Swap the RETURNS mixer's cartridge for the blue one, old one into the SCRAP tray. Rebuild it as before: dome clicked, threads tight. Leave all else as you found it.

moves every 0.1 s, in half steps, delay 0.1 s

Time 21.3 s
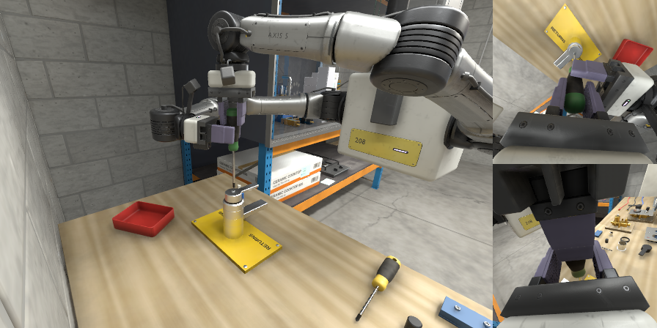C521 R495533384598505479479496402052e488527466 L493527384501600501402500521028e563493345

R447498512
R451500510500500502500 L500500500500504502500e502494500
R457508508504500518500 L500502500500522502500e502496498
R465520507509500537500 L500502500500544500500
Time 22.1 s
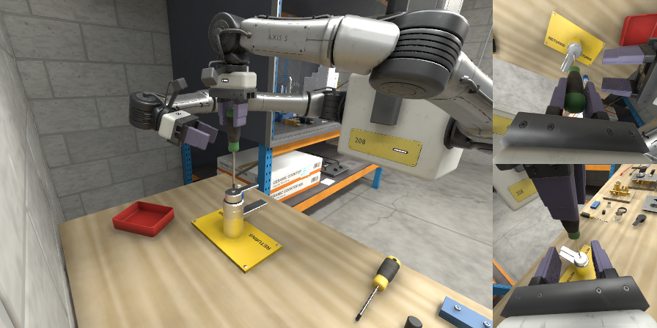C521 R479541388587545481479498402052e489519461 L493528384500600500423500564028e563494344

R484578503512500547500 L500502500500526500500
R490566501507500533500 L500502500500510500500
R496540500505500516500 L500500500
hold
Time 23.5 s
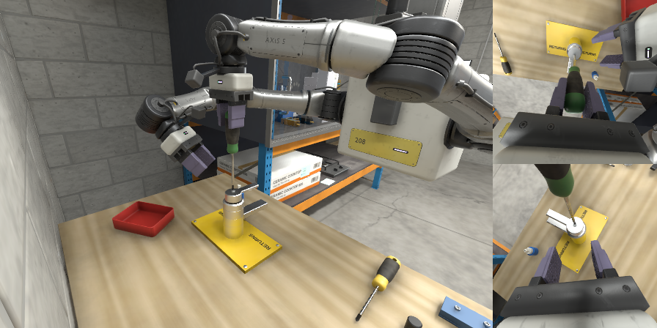C521 R476557388569571486479500402052e489518463 L492529384501600502435500576028e562496344

L500512500500494500500
L502508498500460500500
L502506498500420500500e506490495
L504506496500394500500
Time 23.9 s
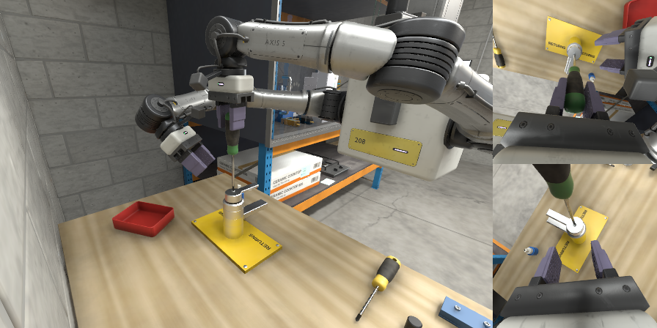C521 R475557388569571486479500402052e489518463 L492530383501600502416500555028e563495343

L506506499498382502500e511482493
L506506499498376500500
L506506500500376500500e508478499
L506506500500378500500
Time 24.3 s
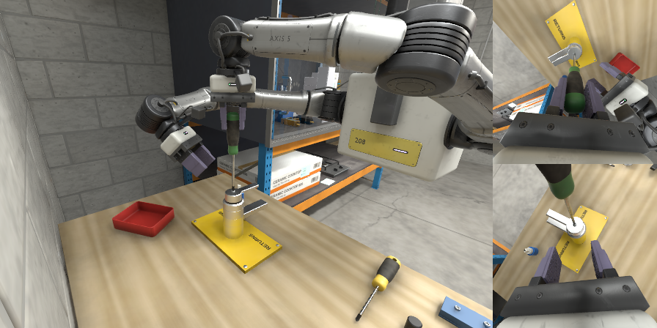C521 R476557388569571486479500402052e489518463 L493530383499600502401500483028e564493342

L506504502498378500500e510474505
L506504502498376500500
L504504504498376500500e509472515
L504504504500376500500
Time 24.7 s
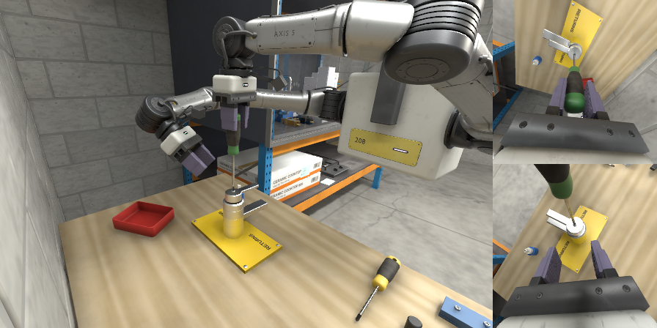C521 R475557388569571486479500402052e489518463 L494530384498600501461500408028e567486344

L504504504500376500500e506474519
L501504506498378500500
L500504506498378498500e504476528
L500504506500378498500
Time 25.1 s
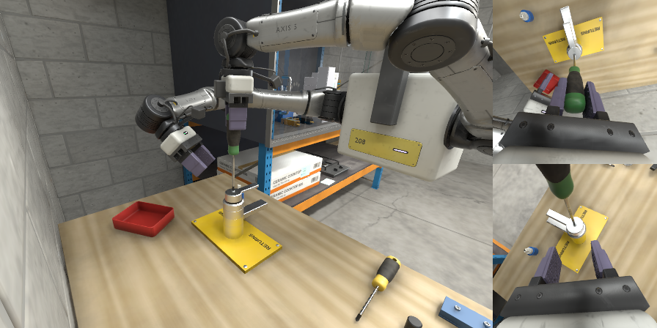C521 R475557388569571486479500402052e489518463 L494530385498600499546500411028e568481348

L500504504500378500500e501478530
L498504504500378500500
L496504504500376500500
L496504504500376500500e495500516
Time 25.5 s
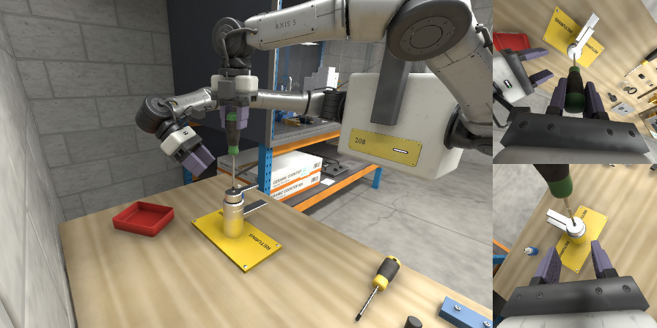C521 R476557388569571486479500402052e489518463 L493530385500600498598500480028e568477354

R500500500 L496504502500380500500e492510505
L496504500500388500500
L496502500500402500500
L498496500500438500500
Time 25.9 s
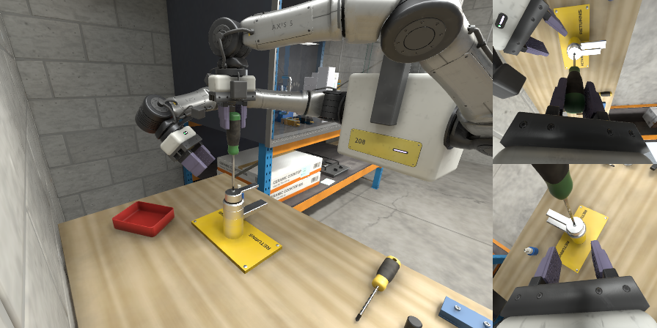C521 R475557388569571486479500402052e489518463 L492530385501600499582500557028e568478355

L500490500500482500500
L502488500500534500500
L504492500500576500500e501502488
L504498500500602500500e499506484
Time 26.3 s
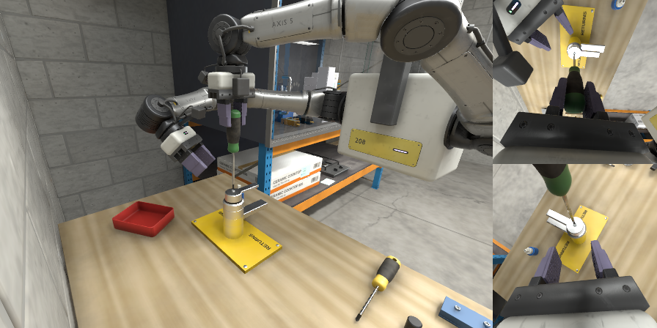C521 R476557388569571486479500402052e489518463 L493528385501600498590500543028e568478355

L504500500500612500500
L506502500500616498500
L506500499500616498500e498514478
L504500496500616500500
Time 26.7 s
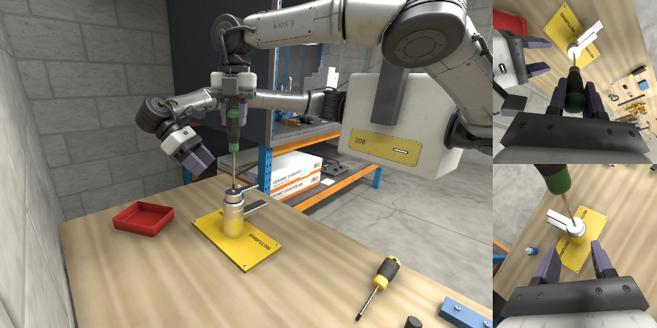C521 R476557388569571486479500402052e489518463 L494528385500600498593499463028e567481350

L502498496500616500500
L502500494500616500500e498518480
L502500494500616500500
L500500494500616500500
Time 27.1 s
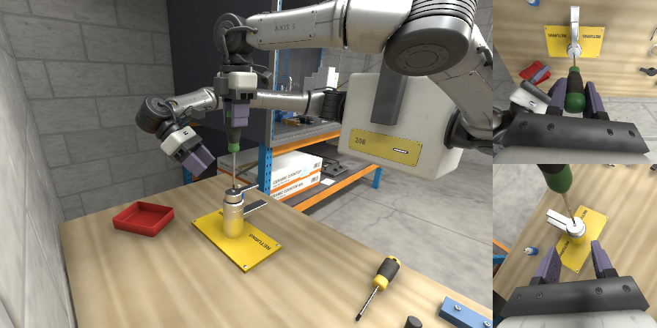C521 R476557388569571486479500402052e489518463 L495528384498600499534500406028e567485345

L499500494500616500500e495520486
L496500496500618500500
L496498498500616500500e495518494
L496500496498616500500e494512498
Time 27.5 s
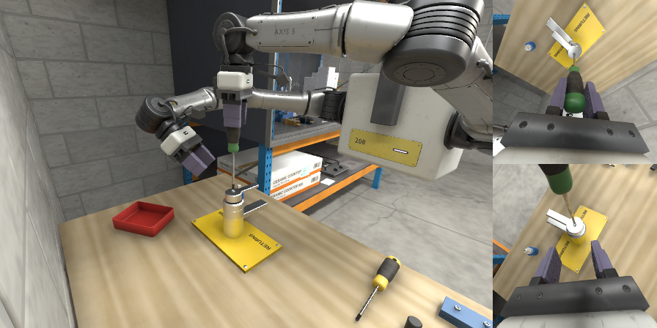C521 R476557388569571486479500402052e489518463 L494528383498600501452500412028e566490342

L496500498498616500500e496508500
L496500498500618500500
L494500500500618500500e492518501
L494500500500616500500
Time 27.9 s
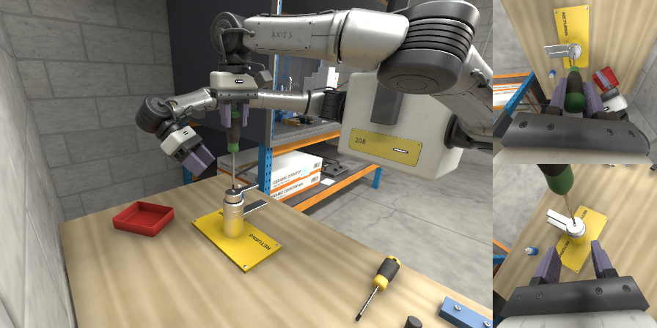C521 R476557388569571486479500402052e489518463 L493528383499600502402499478028e564493342

L496500502500616500500
L496500504500618500500e491514507
L496500504500616500500
L496500504500608500500
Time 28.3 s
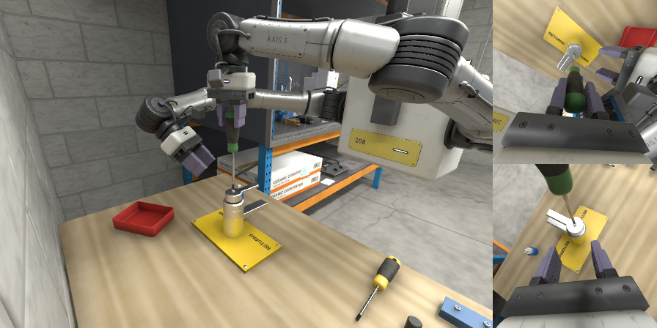C521 R476557388569571486479500402052e489518463 L492528383501600502419499558028e562496344

L498500502500594500500e493506507
L498500502500558500500
L500498502500522500500
hold
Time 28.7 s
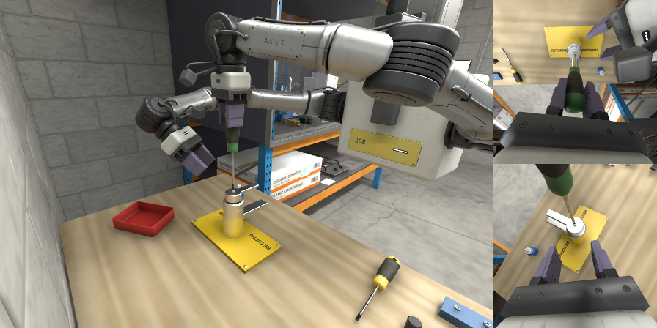C521 R476557388569571486479500402052e489518463 L492528384502600502452499588028e562497345

hold
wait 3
L500504498
L500508498
L500510498
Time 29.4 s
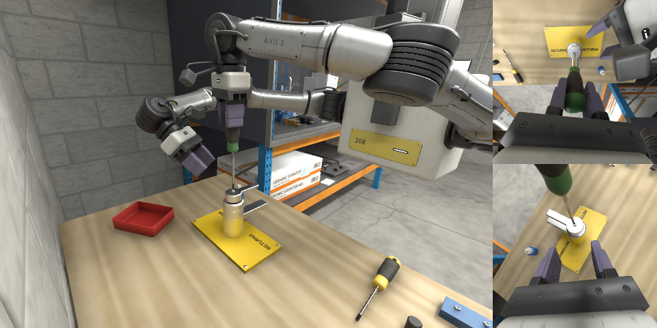C521 R476557388569571486479500402052e489518463 L492529384502600502452499588028e562497344

L500512500500494500500
L500508498500462500500
L502506498498426500500
L504506496498398500500e507488493
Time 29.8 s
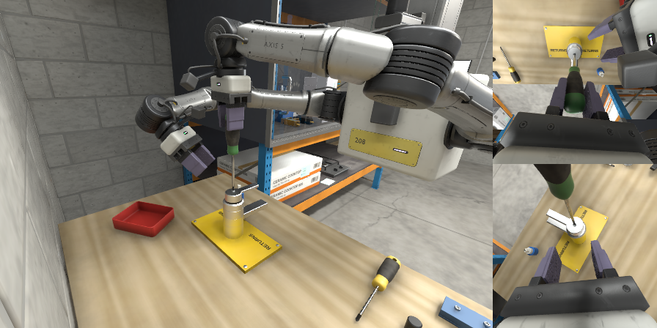C521 R475557388569571486479500402052e489518463 L492530383502600502437499578028e562498343

L504506496498386500500
L504506496500382500500e509484493
L506504499498382500500
L506504499498382500500
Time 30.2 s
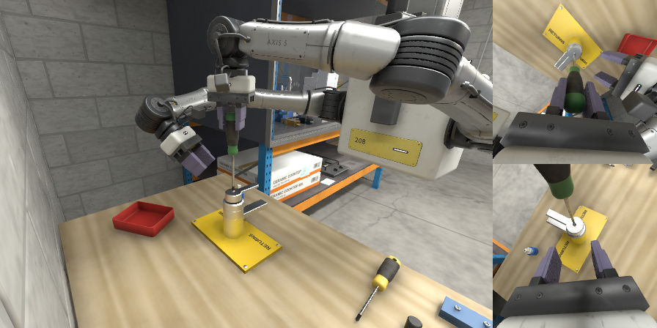C521 R475557388569571486479500402052e489518463 L493530383500600503402500519028e563495342

L506504500498382500500e508480499
L506504500498380500500
L506504502498380500500e510476505
L504504502498382500500
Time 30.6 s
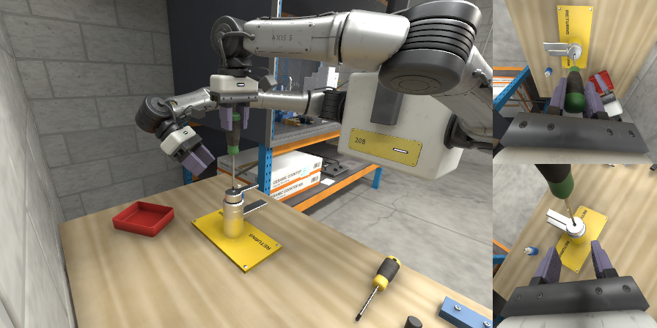C521 R475557388569571486479500402052e489518463 L494530383498600502428500430028e566490342

L504504502498382500500e507476513
L504504504498382500500
L502504504498382500500e504476518
L502504504498382500500
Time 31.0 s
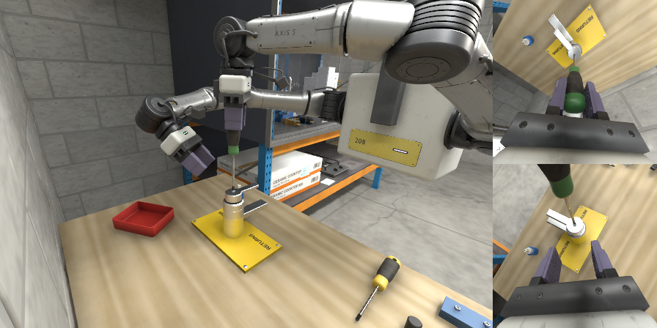C521 R475557388569571486479500402052e489518463 L494530384497600500505500400028e567486344

L500504504498382498500e504476524
L500504504498382498500
L498504504498382500500
L498504504498382500500e502482528
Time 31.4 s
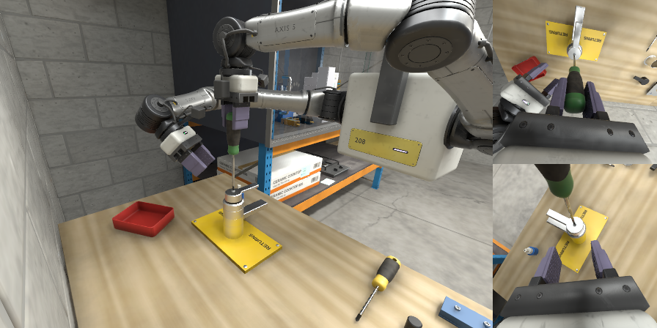C521 R475557388569571486479500402052e489518463 L494530385499600499578500437028e567482349

L498504502498382500500
L496504502498382500500
L496504502498384498500
L496504500500390500500
